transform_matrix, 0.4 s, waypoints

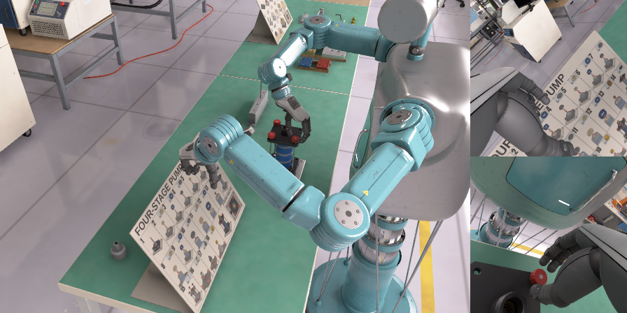R 341 -18 998, 0 1 -100, -88 48 1, 30, tips 15 25 124, 24 69 126, 6 69 125. L 506 386 1108, -5 -13 -99, -94 34 0, 44, tips 15 -6 124, 15 -87 125, 6 -44 74. Base. Camera 191 1106 1783, 24 -75 -62, -95 -30 0
right matrix: -0.478 -0.879 -0.002 0.341 -0.879 0.478 0.007 -0.018 -0.005 0.005 -1.000 0.998; gripper: 0.030; thumb: 0.015 0.025 0.124; index: 0.024 0.069 0.126; middle: 0.006 0.069 0.125
left matrix: -0.338 -0.940 -0.051 0.506 -0.931 0.342 -0.129 0.386 0.139 0.003 -0.990 1.108; gripper: 0.044; thumb: 0.015 -0.006 0.124; index: 0.015 -0.087 0.125; middle: 0.006 -0.044 0.074
base: 0.000 0.000 0.000

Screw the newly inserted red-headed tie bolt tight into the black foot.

right matrix: 0.387 -0.922 0.003 0.340 -0.922 -0.387 -0.001 -0.017 0.002 -0.002 -1.000 0.989; middle: 0.006 0.070 0.125
left matrix: -0.339 -0.940 -0.051 0.506 -0.930 0.343 -0.130 0.386 0.139 0.003 -0.990 1.108; middle: 0.006 -0.043 0.074
